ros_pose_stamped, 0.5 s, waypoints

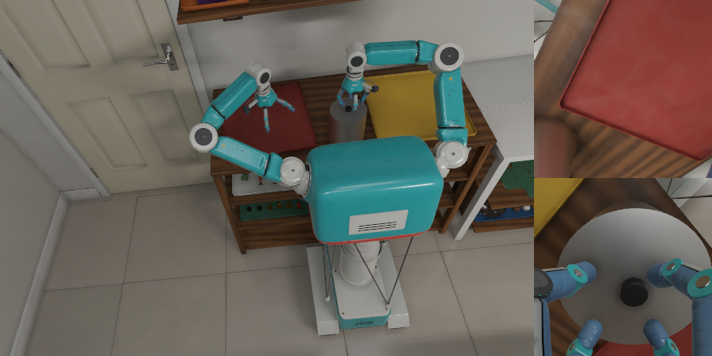R 358 2 213, 0 -1 -100, 1 100 -1, 54, tips 0 -35 123, 32 0 123, 0 32 123, -33 0 123. L 362 319 207, 12 -10 -99, 18 98 -8, 126, tips 0 90 112, 89 0 112, 0 -90 112, -90 0 112. Base. Camera -740 289 1267, 60 5 -80, -6 -99 -11
right_pose: {position: {x: 0.3576, y: 0.0018, z: 0.2128}, orientation: {x: 0.003, y: 1.000, z: -0.005, w: 0.001}}
right_gripper: {position: 0.0539}
right_thumb: {thumb_x: 0.0000, thumb_y: -0.0349, thumb_z: 0.1232}
right_index: {index_x: 0.0325, index_y: 0.0000, index_z: 0.1230}
right_middle: {middle_x: 0.0000, middle_y: 0.0324, middle_z: 0.1232}
right_ring: {ring_x: -0.0327, ring_y: 0.0000, ring_z: 0.1233}
left_pose: {position: {x: 0.3622, y: 0.3188, z: 0.2075}, orientation: {x: 0.086, y: 0.993, z: -0.047, w: 0.063}}
left_gripper: {position: 0.1261}
left_thumb: {thumb_x: 0.0000, thumb_y: 0.0899, thumb_z: 0.1116}
left_index: {index_x: 0.0891, index_y: 0.0000, index_z: 0.1122}
left_middle: {middle_x: 0.0000, middle_y: -0.0900, middle_z: 0.1122}
left_ring: {ring_x: -0.0898, ring_y: 0.0000, ring_z: 0.1122}
base: {forward: 0.0000, left: 0.0000, turn_left: 0.000}

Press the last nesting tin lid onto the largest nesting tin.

right_pose: {position: {x: 0.3589, y: -0.1198, z: 0.2187}, orientation: {x: 0.003, y: 1.000, z: -0.005, w: 0.000}}
right_gripper: {position: 0.0890}
right_thumb: {thumb_x: 0.0000, thumb_y: -0.0515, thumb_z: 0.1232}
right_index: {index_x: 0.0508, index_y: 0.0000, index_z: 0.1235}
right_middle: {middle_x: 0.0000, middle_y: 0.0508, middle_z: 0.1236}
right_ring: {ring_x: -0.0511, ring_y: 0.0000, ring_z: 0.1238}
left_pose: {position: {x: 0.3625, y: 0.3185, z: 0.2076}, orientation: {x: 0.086, y: 0.993, z: -0.047, w: 0.063}}
left_thumb: {thumb_x: 0.0000, thumb_y: 0.0902, thumb_z: 0.1110}
left_index: {index_x: 0.0896, index_y: 0.0000, index_z: 0.1125}
left_middle: {middle_x: 0.0000, middle_y: -0.0898, middle_z: 0.1120}
left_ring: {ring_x: -0.0902, ring_y: 0.0000, ring_z: 0.1115}
base: {forward: 0.0001, left: 0.0000, turn_left: 0.000}
